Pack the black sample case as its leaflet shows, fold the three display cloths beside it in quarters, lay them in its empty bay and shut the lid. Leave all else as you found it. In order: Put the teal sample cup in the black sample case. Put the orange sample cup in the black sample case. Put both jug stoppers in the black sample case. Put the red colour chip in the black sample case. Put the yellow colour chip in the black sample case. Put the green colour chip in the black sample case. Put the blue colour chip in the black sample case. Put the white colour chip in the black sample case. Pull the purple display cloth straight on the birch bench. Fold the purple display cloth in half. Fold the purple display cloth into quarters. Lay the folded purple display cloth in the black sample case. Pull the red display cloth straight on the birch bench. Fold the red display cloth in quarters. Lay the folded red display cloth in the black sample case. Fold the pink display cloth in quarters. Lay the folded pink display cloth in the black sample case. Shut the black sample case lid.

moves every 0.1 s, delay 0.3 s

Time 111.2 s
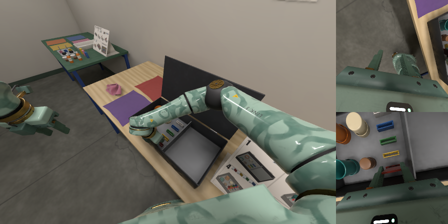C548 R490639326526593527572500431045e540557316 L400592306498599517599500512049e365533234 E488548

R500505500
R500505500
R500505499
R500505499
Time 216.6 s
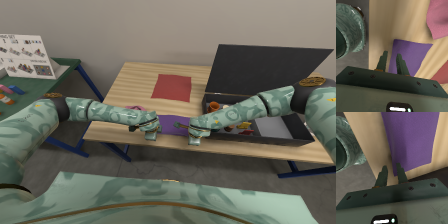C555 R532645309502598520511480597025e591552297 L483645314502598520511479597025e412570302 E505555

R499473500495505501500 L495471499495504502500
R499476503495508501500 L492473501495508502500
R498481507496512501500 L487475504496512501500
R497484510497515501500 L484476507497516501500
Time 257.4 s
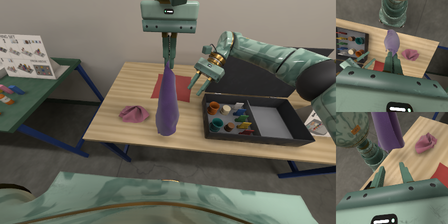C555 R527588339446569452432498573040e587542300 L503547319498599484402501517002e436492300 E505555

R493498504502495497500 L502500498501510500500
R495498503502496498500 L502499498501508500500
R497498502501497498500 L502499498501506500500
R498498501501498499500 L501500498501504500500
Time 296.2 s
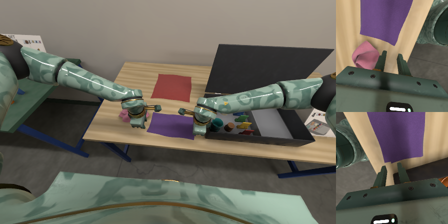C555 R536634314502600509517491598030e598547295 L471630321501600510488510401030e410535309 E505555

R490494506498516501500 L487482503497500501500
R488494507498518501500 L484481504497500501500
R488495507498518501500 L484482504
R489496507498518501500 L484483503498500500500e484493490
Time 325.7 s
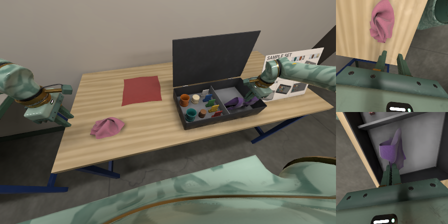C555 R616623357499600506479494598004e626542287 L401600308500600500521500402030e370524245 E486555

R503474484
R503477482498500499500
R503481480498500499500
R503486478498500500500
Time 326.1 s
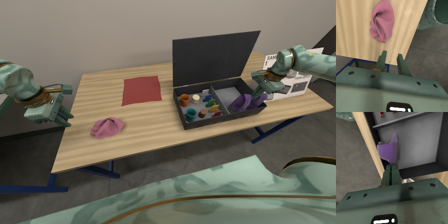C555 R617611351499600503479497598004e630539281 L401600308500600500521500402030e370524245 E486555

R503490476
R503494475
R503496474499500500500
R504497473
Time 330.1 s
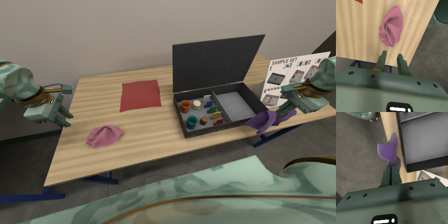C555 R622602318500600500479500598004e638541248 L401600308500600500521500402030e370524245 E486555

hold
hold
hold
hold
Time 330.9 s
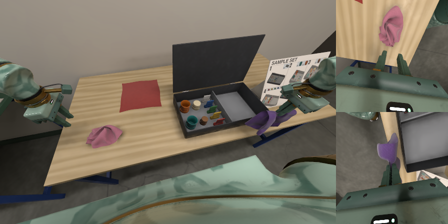C555 R622602318500600500479500598004e638541248 L401600308500600500521500402030e370524245 E486555

hold
hold
hold
hold
hold
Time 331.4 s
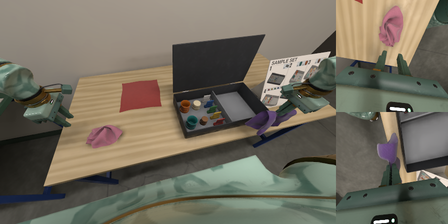C555 R622602318500600500479500598004e638541248 L401600308500600500521500402030e370524245 E486555

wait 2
R500501500
R500503500
R500507500
R500510500
R499513501
R499516501
R499519501
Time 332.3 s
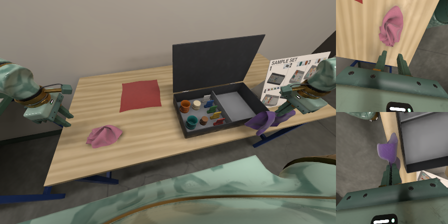C555 R622605318500600500479500598004e638541248 L401600308500600500521500402030e370524245 E486555

R499520502
R499519504
R499517506500500500500
R498514508
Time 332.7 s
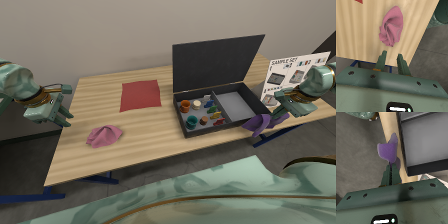C555 R621612319500600500479500598004e638541251 L401600308500600500521500402030e370524245 E486555

R498512510499500500500
R497510512
R497509514498500499500
R497508514
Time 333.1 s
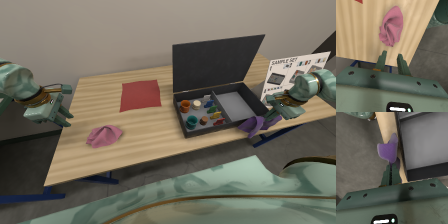C555 R621619322500600499479501598004e637541257 L401600308500600500521500402030e370524245 E486555

R497508513499499500500
R497509513499499500500
R498510513
R497511512499500499500
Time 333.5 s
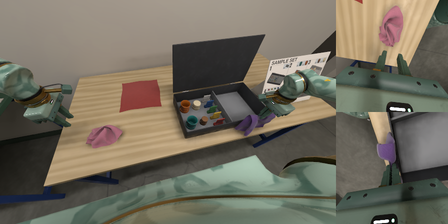C555 R619623328501600496479504598004e635541266 L401600308500600500521500402030e370524245 E486555

R497512511
R498513512
R498514512
R499519511
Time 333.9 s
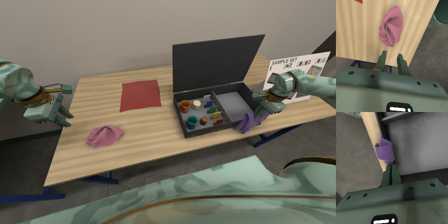C555 R618628333502600494479506598004e632541275 L401600308500600500521500402030e370524245 E486555

R498515511500500500500e491500518
R497512510
R497510511500500500500
R497511512
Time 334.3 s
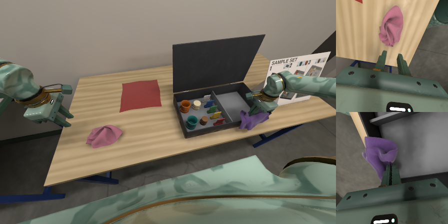C555 R617634338502600494479506598004e628542282 L401600308500600500521500402030e370524245 E486555

R497510514
R497509514
R497507514
R497506515
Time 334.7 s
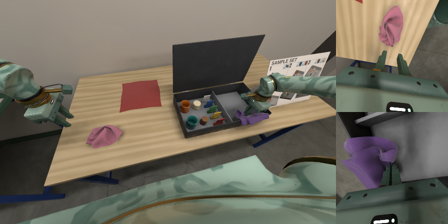C555 R616640344502600493479507598004e624544290 L401600308500600500521500402030e370524245 E486555

R496505516
R496505516
R497505516
R497505515
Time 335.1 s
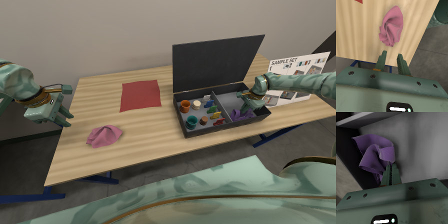C555 R615643350501600493479507598004e619546296 L401600308500600500521500402030e370524245 E486555

R496504515
R496503516
R496502516
R497502515
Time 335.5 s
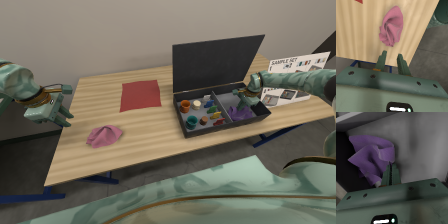C555 R613645357501600493479507598004e613550302 L401600308500600500521500402030e370524245 E486555

R497501515
R498501514
R497500512
R498500510
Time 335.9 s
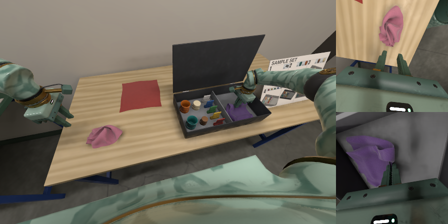C555 R612647364501600493479507598004e606554307 L401600308500600500521500402030e370524245 E486555

R498500508
R499500505
R499500503
hold
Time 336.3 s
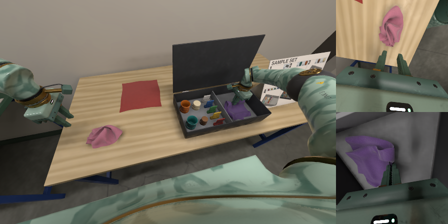C555 R611647369501600493479507598004e600557310 L401600308500600500521500402030e370524245 E486555

R500500500
hold
hold
hold
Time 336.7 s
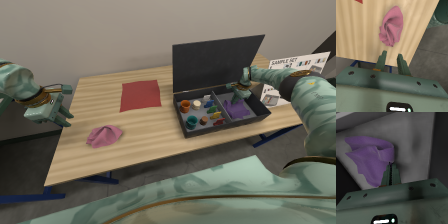C555 R610647370501600494479507598004e598558311 L401600308500600500521500402030e370524245 E486555

R498500500
R496500501
R494500501501500500500
R492500501
R492500502502500500500
R492500502
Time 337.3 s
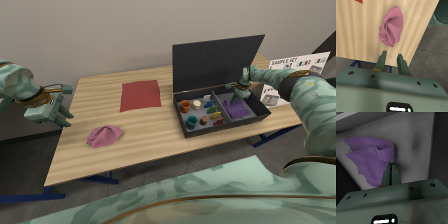C555 R609647370501600494479507598004e598558311 L401600308500600500521500402030e370524245 E486555

R492500502501500501500
R491500503501500501500
R491500503502500501500
R491500503
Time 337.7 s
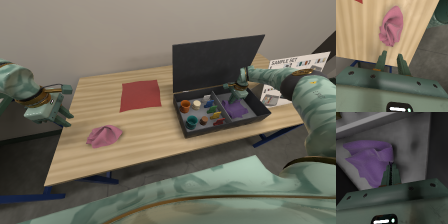C555 R606648371502600496479505598004e598557311 L401600308500600500521500402030e370524245 E486555

R492500502502500500500
R493500502
R494500502501500501500
R495500501501500501500
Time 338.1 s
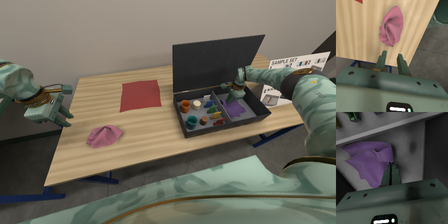C555 R602648373500600498479502598004e598556311 L401600308500600500521500402030e370524245 E486555

R497500500
hold
hold
R500498500
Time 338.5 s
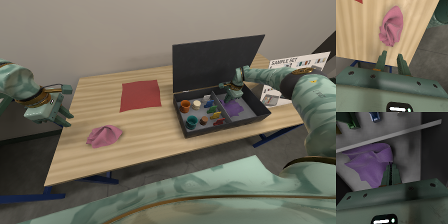C555 R599648373500600500479500598004e598556311 L401600308500600500521500402030e370524245 E486555

R501495499
R503491498
R504487497
R504482496
R506479495
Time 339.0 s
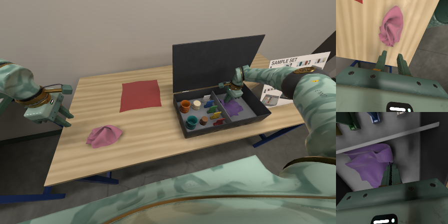C555 R600647373500600500479500598004e600555311 L401600308500600500521500402030e370524245 E486555

R506475495
R506472495
R505469493500501500500
R504468492e515477490
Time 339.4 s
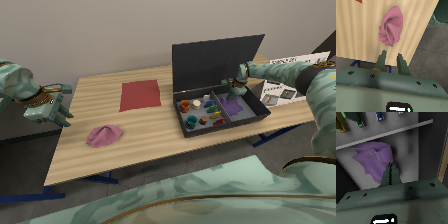C555 R602639372500600500479500598004e606548308 L401600308500600500521500402030e370524245 E486555

R503466491500501500500
R502464491499502500500
R502462491499503500500
R501462490
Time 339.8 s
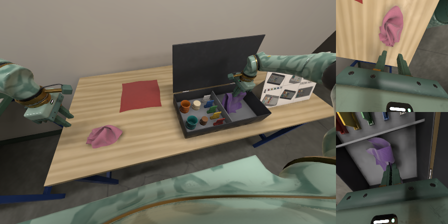C555 R604625369500600501480499598004e613538303 L401600308500600500521500402030e370524245 E486555

R500462489499502500500e513490484
R499463489499503500500e512493485
R496466489499505500500
R492470490499506500500
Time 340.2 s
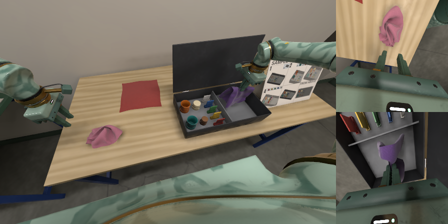C555 R604609365500600501483499599004e619532296 L401600308500600500521500402030e370524245 E486555

R487475489500508500500
R482481488500510500500
R476487488500512500500
R471493488499514500500
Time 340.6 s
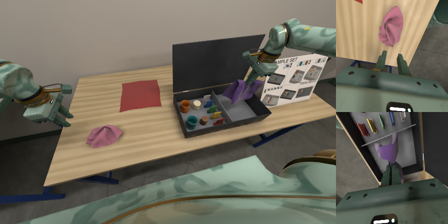C555 R602595360500600500491500600004e623529291 L401600308500600500521500402030e370524245 E486555

R469496488500515500500
R467497487500515501500
R466498487500516501500
R467498487500516501500
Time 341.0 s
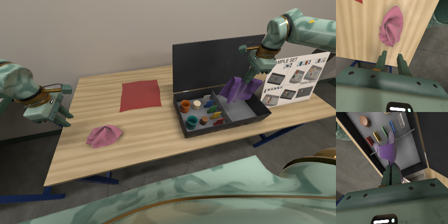C555 R591590355501600500510500600004e623528291 L401600308500600500521500402030e370524245 E486555

R467498487500516501500
R467498487500516500500
R467498487500516500500e490495511
R466498487500516501500e489493511
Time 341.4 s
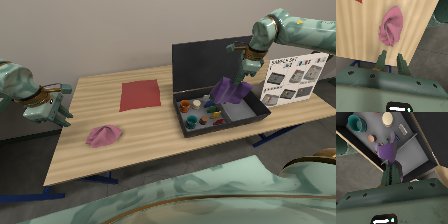C555 R577589350500600501533499594004e621528294 L401600308500600500521500402030e370524245 E486555

R466498487500516501500e489497512
R467498487500516500500e488499513
R467498487500516500500e487497513
R467498487500516501500
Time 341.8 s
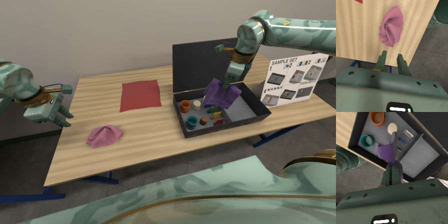C555 R562589344500600500554500584004e616526299 L401600308500600500521500402030e370524245 E486555

R467498487500516501500
R467498487500516501500
R468499488500515500500
R469501488500515500500
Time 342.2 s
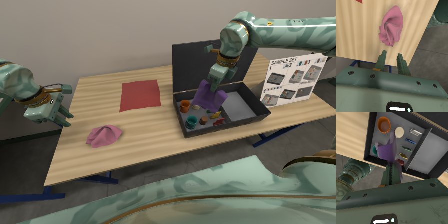C555 R548588339500600500573500569004e609525305 L401600308500600500521500402030e370524245 E486555

R470503488500514501500
R471505489500513501500
R473507490500511500500
R474509490500510500500
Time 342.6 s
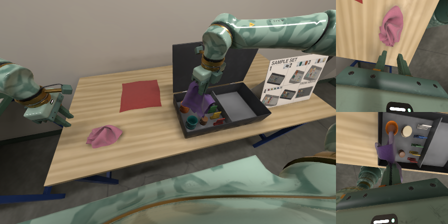C555 R534588334501600500586499550004e601526312 L401600308500600500521500402030e370524245 E486555

R475510491500510501500
R478511492500509501500
R487507495
R496502497
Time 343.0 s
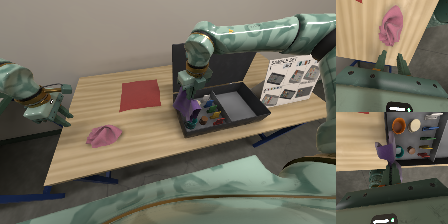C555 R522592329501600500594499535004e591529317 L401600308500600500521500402030e370524245 E486555

hold
R501500499500501500500
hold
hold
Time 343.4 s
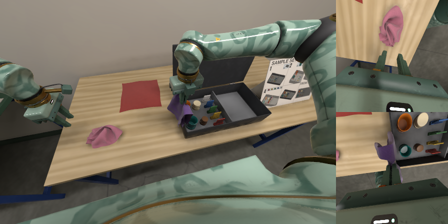C555 R517594328500600500595500530004e588530318 L401600308500600500521500402030e370524245 E486555

R500499500
hold
R499500499
R493506497500503500500
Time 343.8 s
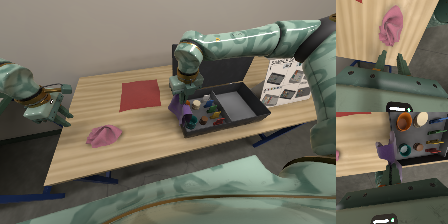C555 R517595328500600500596500529004e588530318 L401600308500600500521500402030e370524245 E486555

R486512495500505500500
R485516494501505500500
R487518495501504500500
R491519497
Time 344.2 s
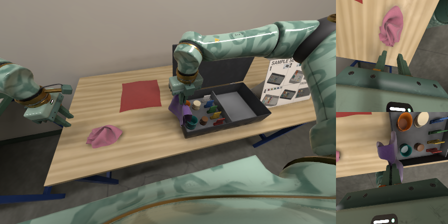C555 R515596327500600500597500526004e585532320 L401600308500600500521500402030e370524245 E486555

R493520498500501501500e491509503
R494520498
R495520498
R494518498
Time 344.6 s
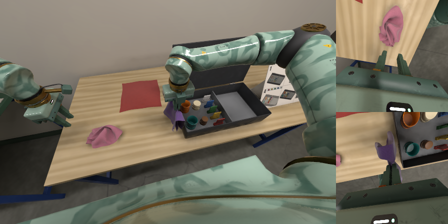C555 R510604326500600500598500522004e580536322 L401600308500600500521500402030e370524245 E486555

R492517498
R490514497
R488512497
R486509496
